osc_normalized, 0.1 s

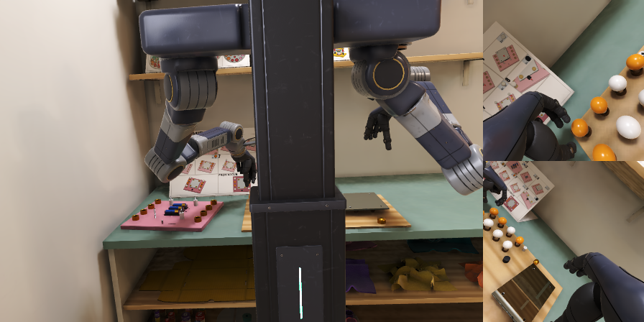R 418 -310 255, 14 3 -99, 96 26 14, 96, tips 15 -12 123, 21 106 124, 4 106 125, -13 107 122, -28 104 102. L 608 112 92, 0 -1 -100, -95 30 0, 30, tips 15 -24 125, 23 -69 126, 6 -69 125, -10 -40 66, -22 -39 60. Base. Camera -778 53 460, 98 6 -20, 5 -100 -6

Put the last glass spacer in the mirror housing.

[0.000, 0.000, 0.000, 0.000, 0.000, 0.000, -1.00, 0.000, 0.000, 0.000, 0.000, 0.000, 0.000, 0.000, 0.000, 0.000, 0.000, 0.000, 0.000, 0.000, 0.000, 0.000, 0.009, -0.145, -0.003, 0.008, -0.011, -0.024, 0.37, 0.000, 0.000, 0.000, 0.000, 0.000, 0.000, 0.000, 0.000, 0.000, 0.000, 0.000, 0.000, 0.000, 0.000, 0.000, 0.000, 0.000, 0.000]
